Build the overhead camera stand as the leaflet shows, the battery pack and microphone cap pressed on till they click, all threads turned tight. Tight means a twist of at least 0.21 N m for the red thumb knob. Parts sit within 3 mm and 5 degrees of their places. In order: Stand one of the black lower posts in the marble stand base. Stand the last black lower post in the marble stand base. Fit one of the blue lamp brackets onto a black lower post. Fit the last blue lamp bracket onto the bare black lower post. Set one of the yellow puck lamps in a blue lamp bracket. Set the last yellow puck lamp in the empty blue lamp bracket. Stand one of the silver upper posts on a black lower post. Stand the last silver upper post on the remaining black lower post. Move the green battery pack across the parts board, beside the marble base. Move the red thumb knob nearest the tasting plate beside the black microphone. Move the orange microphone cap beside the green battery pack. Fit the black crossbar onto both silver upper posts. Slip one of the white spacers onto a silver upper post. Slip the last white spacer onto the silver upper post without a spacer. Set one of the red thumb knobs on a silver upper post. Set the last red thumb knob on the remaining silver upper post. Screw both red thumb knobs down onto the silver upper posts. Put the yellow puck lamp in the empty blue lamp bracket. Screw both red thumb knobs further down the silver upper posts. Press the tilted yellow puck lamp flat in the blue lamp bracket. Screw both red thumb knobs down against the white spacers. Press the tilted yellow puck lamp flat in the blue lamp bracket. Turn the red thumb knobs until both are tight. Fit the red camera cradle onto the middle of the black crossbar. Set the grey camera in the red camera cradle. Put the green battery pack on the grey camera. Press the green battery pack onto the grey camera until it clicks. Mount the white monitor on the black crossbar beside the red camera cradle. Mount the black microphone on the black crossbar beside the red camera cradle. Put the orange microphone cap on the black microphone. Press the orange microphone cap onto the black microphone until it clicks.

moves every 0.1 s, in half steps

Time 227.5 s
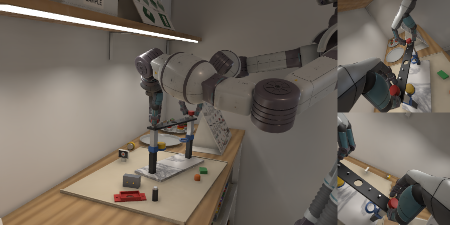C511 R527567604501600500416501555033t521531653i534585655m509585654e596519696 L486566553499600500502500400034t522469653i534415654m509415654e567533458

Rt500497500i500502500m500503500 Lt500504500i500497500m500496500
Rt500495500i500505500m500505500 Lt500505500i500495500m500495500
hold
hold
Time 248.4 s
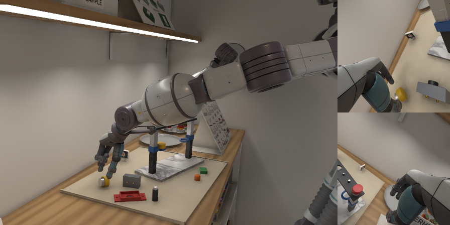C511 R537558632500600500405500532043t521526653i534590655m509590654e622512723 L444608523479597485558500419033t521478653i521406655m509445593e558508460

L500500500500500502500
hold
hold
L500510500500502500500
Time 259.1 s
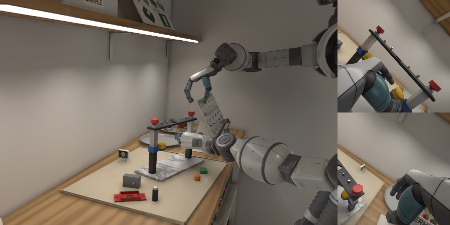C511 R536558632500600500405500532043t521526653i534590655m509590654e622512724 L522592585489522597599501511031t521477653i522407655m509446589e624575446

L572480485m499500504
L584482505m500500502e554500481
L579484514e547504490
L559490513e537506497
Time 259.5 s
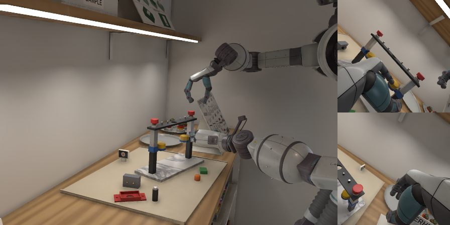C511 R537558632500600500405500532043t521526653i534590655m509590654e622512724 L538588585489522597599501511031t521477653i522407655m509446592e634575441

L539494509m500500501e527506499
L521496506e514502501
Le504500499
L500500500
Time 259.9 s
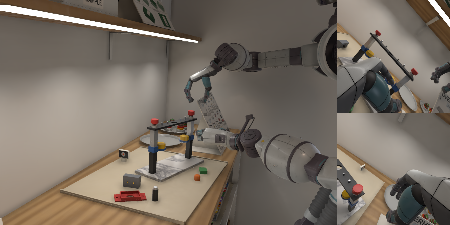C511 R536557632500600500405500532043t521526653i534590655m509590654e622511723 L543586586489521597599501511031t521477653i522407655m509446593e638575441

hold
hold
hold
Lt500501500i500498500
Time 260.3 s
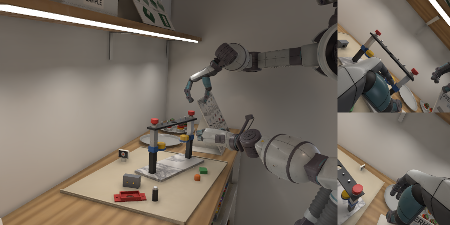C511 R536558632500600500405500532043t521526653i534590655m509590654e622512723 L543587586489521597599501511031t521477653i522407655m509446593e638575441

Lt500509502i501489502m499498514
Lt500521502i504478502m498483541
Lt500530499i508471499m498449556
Lt500526497i507478498m500436544
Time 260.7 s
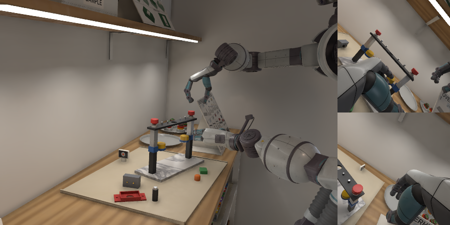C511 R536558632500600500405500532043t521526653i534590655m509590654e622512723 L543587586489521597599501511086t521503654i528379656m506414647e638575441

Lt500516497i508486497m502444518
Lm503469502
hold
hold
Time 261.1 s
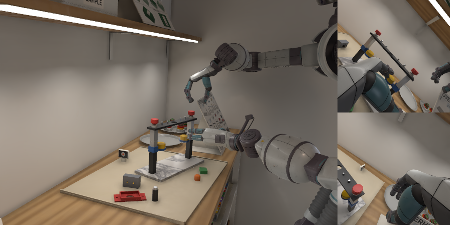C511 R537558632500600500405500532043t521526653i534590655m509590654e622512723 L543587586489521597599501511119t521513652i534371654m509370654e638575441

L497492491494500499500t500497501i500504501m500505500
L493484481488498498500t500493501i500508501m500509500
L490472468480498496500t500490501i500509500m500512500
L485464459474498495500t500490500i500506498m500511500
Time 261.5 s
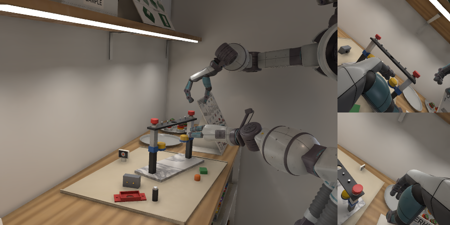C511 R537558632500600500405500532043t521526653i534590655m509590654e622512723 L542583581488531594599500512103t521504653i533382656m509381654e632567435

L478454451468498496500t500490500i500504498m500511500
L472452450464496496500t500490500i500504499m500511500
L468452454463496493500t500489500i500507500m500511500
L463454457463496493500t500489500i500510500m500511500
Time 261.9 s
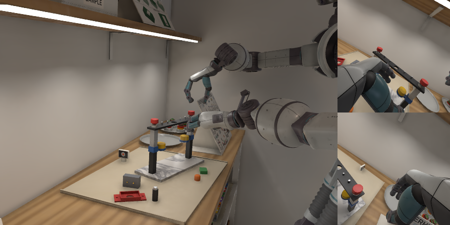C511 R536558632501600500405500532043t521526653i534590655m509590654e622512723 L536574570487554583599500516079t521492653i533389655m509395654e615540424

L456456462461496493500t500489500i500511500m500511500
L451458467461496493500t500490500i500511500m500511500
L446458472463496493500t500490500i500510500m500510500
L443462476463496493500t500491500i500510500m500505500
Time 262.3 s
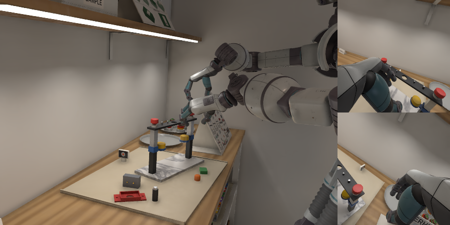C511 R537558632500600500405500532043t521526653i534590655m509590654e622512723 L525567562487575565598500520053t521479653i533403655m509409654e604528425

L438464481461496491500t500502500i501500500m500501500
R498500498t500501500i500499500m500499500 L434466484461496491500t500498500i500502500m500503500
R494502487500498500500 L429468489463496491500t500501500i500502500m500501500
R489502472500494500500 L424472492463496491500t500495500i500505500m500501500
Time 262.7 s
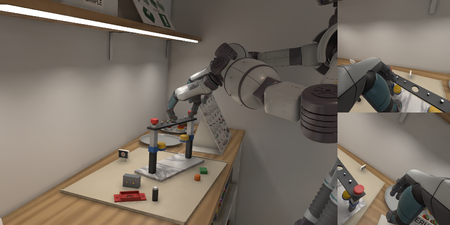C511 R536558631501600500405500531042t521527653i534589655m509589654e621512723 L511560557491591541597499523049t521478653i533407655m509411654e590532435

R483504450498490500500e464500473 L422474494463496491500t500496500i500505500
R478504433498488500500e452500463 L422476494461496493500t500495500i500501500m500502500
R474508420500486500500e444506451 L422484494461496493500t500499500i500501500m499500500
R471510415500484500500e445510447 L424496494463494493500t500498500i500501500m500501500
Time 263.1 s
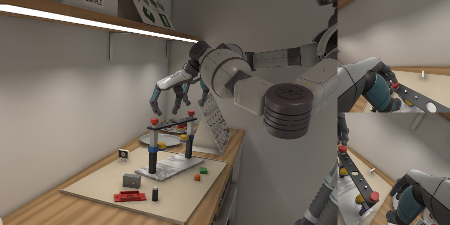C511 R531559616501600500403501522042t521527653i534589655m509589654e611512715 L495556555497599515597499525043t521473653i533410655m509411654e573535451

R473520422500486500500e452512451 L434518496469494494500t500499500m500499500
R479528435500488502500 L448538497474496495500t500499500
R489532459500492502500 L468544498484498499500t500501500
R495530481 L488540500
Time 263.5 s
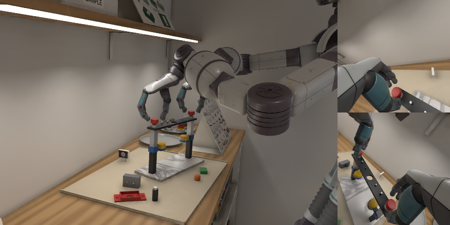C511 R527565604501600500401501515042t521527653i534589655m509589654e603516706 L486563553500600500596500528042t521473653i533411655m509411654e565536462

R501520496 L500524500
hold
hold
hold
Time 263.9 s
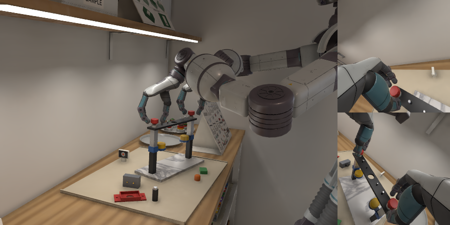C511 R527566604501600500401501515042t521527653i534589655m509589654e603517706 L486565553499600500596501528043t521474653i533411655m509411654e566537462

hold
hold
hold
R500498500 L500500500
hold
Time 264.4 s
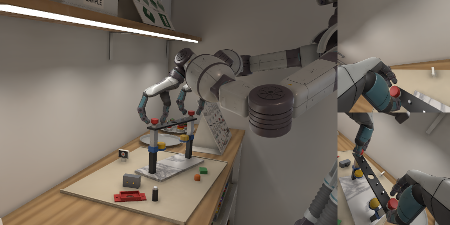C511 R527566604501600500401501515042t521527653i534589655m509589654e603517706 L486565553499600500596501528043t521474653i533411655m509411654e566537462

hold
hold
R500500500500484500500i500499500m500499500 L500500500500494500500t500498500i500501500m500501500
R500500500500466500500 L500500502500490500500t500494499i500503499m500503499
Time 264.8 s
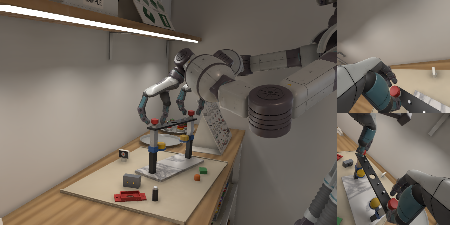C511 R527566604501600500400501507041t521527653i534589655m509589654e604517706 L486565553499600500595501530041t521473653i533411655m509411654e566537462

R500498502500440500500e534482539 L500498502500488500500t500499500i500501500m500501500
R500498502498420500500 L500498502500488500500
R499496504498414500500e535462543 L500498500500488500500
R500500502498416500500 L502502500500490500500
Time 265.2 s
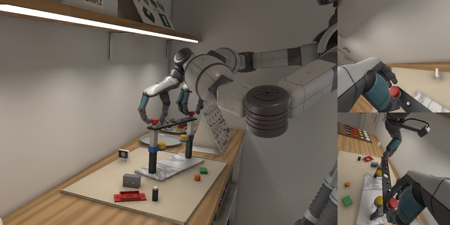C511 R527566604501600502411502454041t521527653i534588655m509588654e610512714 L486565553499600500592501538040t521472653i533412655m509412654e565538464

R498496500496422501500e513472517 L500500500500490500500
R498498500496428499500 L498498500500492500500
R498496500498430500500 L500498500498492500500
R500500500498430500500 L500500500498492500500
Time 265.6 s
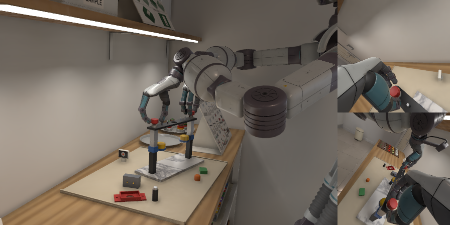C511 R527566604500600501447501415041t521527653i534588655m509588654e611508715 L486565553499600500590501544040t521472653i533412655m509412654e564539466

R498498498498428500500e480536476 L500500500500490500500e493498507
R498498500498432498500e476558465 L498498500500490500500
R498500498498444498500e476558463 L500500500500490500500
R500500498498462498500 L500500500500490500500
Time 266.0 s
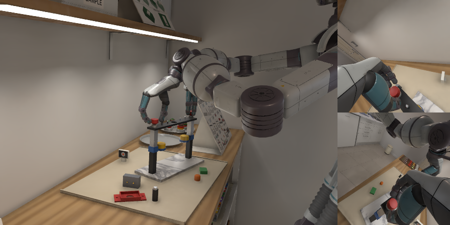C511 R527566604501600499489499401041t521527653i534588655m509588654e607518710 L486565553499600500586501551040t521472653i533412655m509412654e562539468

R500500498500482500500
hold
R502500500
Rt500502500i500496500m500498500 Lt500497500i500503500m500503500
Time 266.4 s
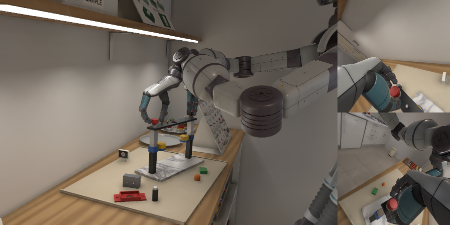C511 R527565604500600499494500400040t521527653i534588655m509588654e606519708 L486565553499600500585501552040t521472653i533412655m509412654e562539469

Rt500506500i500494500m500494500 Lt500494500i500506500m500506500
Rt500509500i500494500m500491500 Lt500495500m500505500
Rt500509500i500494500m500495500 Lt500495500i500505500m500505500
Rt500503500i500495500m500495500 Lt500496500i500505500m500505500
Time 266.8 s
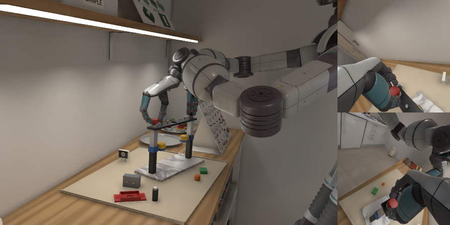C511 R527566604501600500493500400025t521535653i534581655m509581654e606519708 L486565553499600500585501552027t521466653i533419655m509419654e562539469

Rt500499500i500498500m500499500 Lt500496500
Rt501504499i499497499m500498499 Lt500498499i500500499m500500499
Rt501510497i499496498m500497498 Lt501494498i500502499m500501499
Rt501511497 Lt501489497i499504499m500503498
Rt501511498i499494499m500495499 Li499505499m500505498
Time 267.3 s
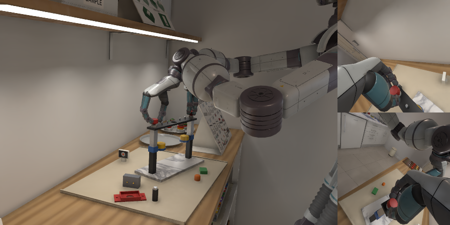C511 R527566604501600500493500400023t522536653i534580654m509579654e606519708 L486565553499600500585501552024t522464653i534420654m509420654e562539469

R500498500500506500500t501510498i499493499 L500498500500506500500t501490498i499506499
R500500500500520500500 L500500500500520500500m500505499
R500500500500538500500 L500500500500538500500
R502502500500558500500 L500500498500558500500
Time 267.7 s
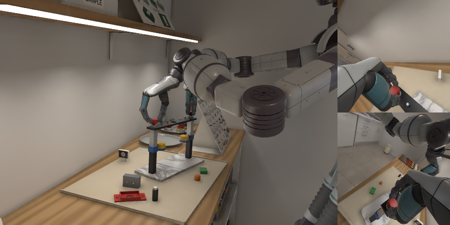C511 R527566604501600500479500402022t521536653i534579655m509579654e608518710 L486565553499600499592501539023t522464653i533420655m509421654e564538465

R502502500500570500500 L500502498500572500500
R502502500500574500500e524498523 L500502498502578500500e539468432
R500504498500576500500 L500504498502578498500
R500504500500578500500 L498504498502578498500
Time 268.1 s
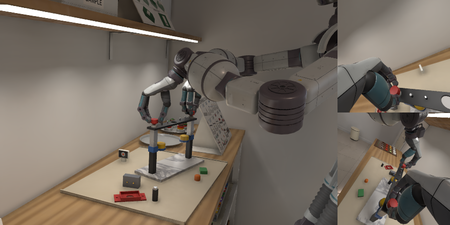C511 R527566604502600500432501426022t521536653i534579655m509579654e613517715 L486565553499600498599501486023t522464653i533420655m509421654e571532453

R500506500502578500500 L498504500502578498500e524462456
R500506500502578500500 L498504500502580498500
R498506498502580500500 L498504498502580498500t499490497
R498508500502582500500 L498506500502582498500
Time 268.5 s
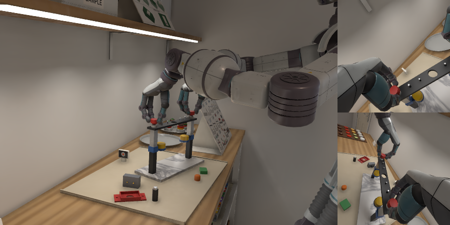C511 R527566604501600499403501475022t521536653i534579655m509579654e611520712 L486565553499600498576500435023t522464653i533421655m509421654e574526447

R498508500502580500500 L498506500502582498500
R500508500502580498500e450518442 L496506501502582498500
R498508500504582499500e445516433 L496506501503582496500
R498508500504578499500t502507499i500496499m500497499e448520430 L498508502501578496500t500493499i500503499m500503499
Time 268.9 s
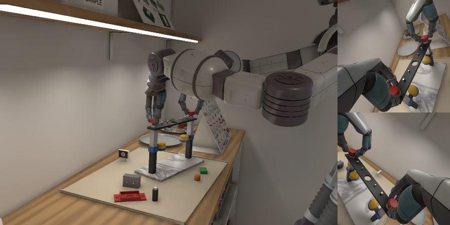C511 R527566604501600498406501533022t520536653i534579655m509579654e602525701 L486565553499600500527500404023t521464653i533421655m509421654e570527451

R498508500504562499500t500502500i500499500m500499500e458512440 L498506502500562498500t500498500i500501500m500501500
R500510500504538499500t500499500i500501500m500501500e472496464 L498508502500538498500t500501500i500499500m500499500
R500506500504504499500e491482494 L500504502500504498500
R500502500502470498500t501499500i500502500m500502500e512480524 L502502500498470500500t500501500i500499500m500498500
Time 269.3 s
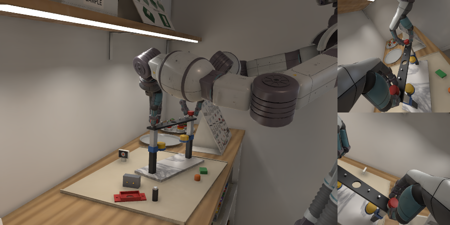C511 R527567604500600500418501558025t520534653i534580655m509579654e596525694 L485566553499600501499501400025t521465653i534420655m509420654e566529457

R502500502500442498500 L502500498498442500500t500501500i500499500m500498500
R504498503500424500500t500497500i500504500m500504500 L504500501500424500500t500504500i500496500m500496500
R502498502500418502500t500496500i500504500m500504500e553478567 L502498502500418502500t500503500
R500498502498418500500t500497500i500504500m500504500 L502498502502418502500m500497500e526496470
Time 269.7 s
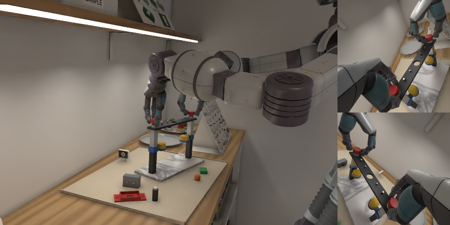C511 R527567604501600501401501512031t520532653i534583655m509583654e604521705 L486566553500600499547499412032t521468653i534416655m509417654e572526448

R500498502496418499500t501499500 L500498500502420502500
R500500502496418499500 L500502500502420502500
R498496500498420502500e530478534 L498494502500418502500m500499500
R498496502498422500500 L500496502500420502500t500501500
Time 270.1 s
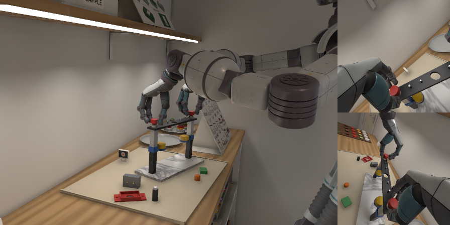C511 R527567604501600501411501455034t521531653i534585655m509585654e611516714 L486566553500600500588500452033t521468653i534415655m509415654e574528447

R500498502496424499500 L502498502500422502500
R498498502496424499500 L500500500500424502500
R498498500498424500500 L500498502498426500500
R498496500498426500500 L498496500498426500500
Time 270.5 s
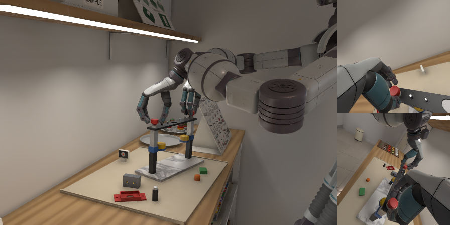C511 R527566604500600501448501415034t521531653i534585655m509585654e611514715 L486565553500600501600500505034t521469653i534415655m509415654e569533455

R498498498498428498500t500502500i500497499m500499500e475528469 L500498500498426500500t501500500i500502500m500501500e461522568
R498498498498438498500t500505500i500493500m500495500 L500500502498438500500t501496500i500505500m500504500
R500498498498454498500t500505500i500494500 L500500502496454501500i500505500
R500500500500488500500t500505500i500495500m500495500 L502500500496486499500i500505500m500504500
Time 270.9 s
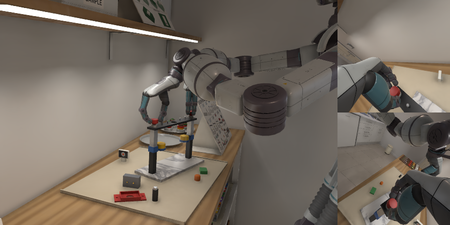C511 R527566604501600500489500401026t521534653i534580655m509581654e607518709 L486565553499600501588500548028t522467653i534419655m509418654e563537466

R502500498500520500500t500501500i499498500m500499500 L502500500498520500500t500502500m500504500
R502500500500548500500t501505499i499497499m500499499 L502500498498550500500t500498500m500501500
R502502498500566500500t501509497i499495498m500497498 L500500498500568500500t500493499i499503499m500501499
R502502498500574500500t502511497i499494498m499496498e528496527 L500500498500576500500t501488497i499504498m500503498e536468433
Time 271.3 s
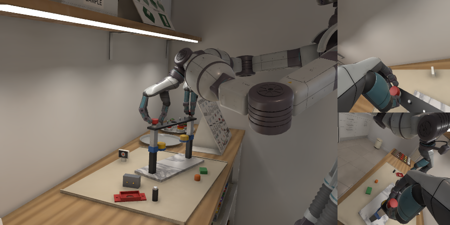C511 R527566604501600500461501408024t521536653i534579655m509580654e610517713 L486565553500600499598501520025t522466653i534422655m509420654e566535460

R500502498500576500500t502511497i499493498m499495498 L500502498502576500500i499505498
R500504500500576500500m500495499 L498502498502576500500t500490498i499507499m500505499
R500504500500576502500 L498502500502576498500i499507498e525464454
R500504500500576502500 L498502500502578498500
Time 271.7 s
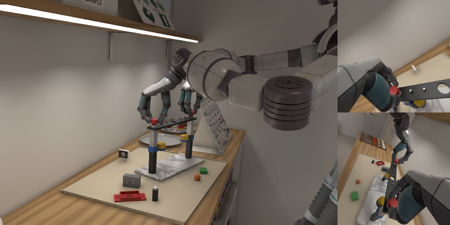C511 R527566604501600500418501443022t521536653i534579654m509579654e613518715 L486565553499600498594500466023t522465653i533422655m509421654e572528449

R500504498500578500500 L498504498502580498500i499506498
R498502498502580500500 L496504497502580498500
R498502498502578500500 L496504497502578498500
R498502500502578500500e454514449 L498504500502578498500
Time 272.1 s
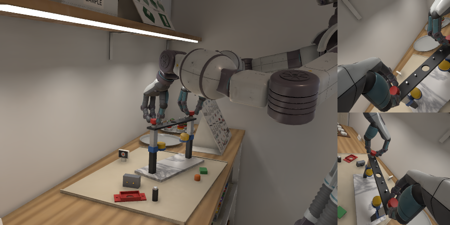C511 R527567604501600499400501496022t521536652i534578654m509579654e608523709 L486565553499600499561500420023t522465653i533423654m509421654e573525447

R498504500504580499500 L498506500502582498500
R498504500504582499500 L498506502502584498500i500505499
R498504498504572499500t501505499i500497499m500498499e453518433 L498506502502572498500t500495499i500502499m500502499e465508547
R498504498504554499500t500499500i500501500m500501500e463500448 L498508502500556498500t500501500i499500500m500500501
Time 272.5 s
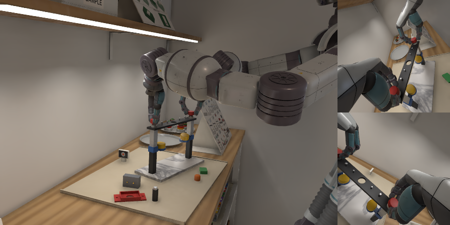C511 R527567604500600499413501550022t521536653i534578654m509579654e598526696 L486565553498600500509500400023t522465653i534423654m509421654e568527454

R500504500502534498500e475488469 L498506502498534498500i499499500m500499500
R502504500502514498500m500501500 Lt500501500m500499500
Rt500499500i500501500m500501500 Li500499500m500498500
Ri500502500m500502500 L502500500500500500500t500501500i500499500m500498500
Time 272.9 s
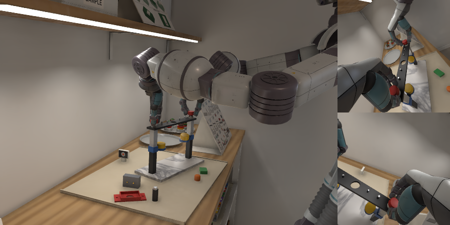C511 R527567604501600500422501562025t521534653i534580654m509580654e595525693 L486566553499600500494500400027t522467653i533421654m509420654e565527458

R500500500t500497500i500504500m500503500 Lt500504500i500496500m500496500
Ri500503500 Li500497500
Lt500502500
Rt501498500i500502500m500502500 Li500498500m500498500
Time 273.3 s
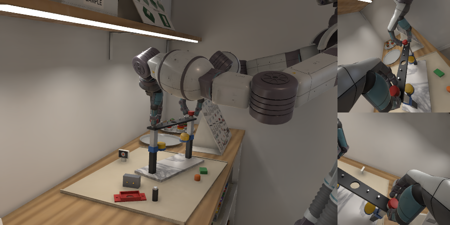C511 R527567604501600500422501562031t521532653i534584654m509583654e595525693 L486566553499600500494500400034t522470653i533417654m509416654e565527457

Rt501496500i500504500m500505500 Lt499503500i500494500m500495500
Ri500504500
hold
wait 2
L500498500
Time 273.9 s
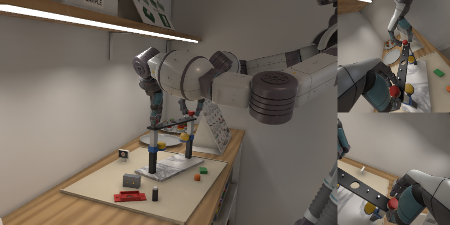C511 R527567604501600500422501562039t521528653i534588655m509588654e595525692 L486566553499600500494500400042t521473653i533411655m509411654e565527457

L502488498
L509474496
L520464491
L530460489
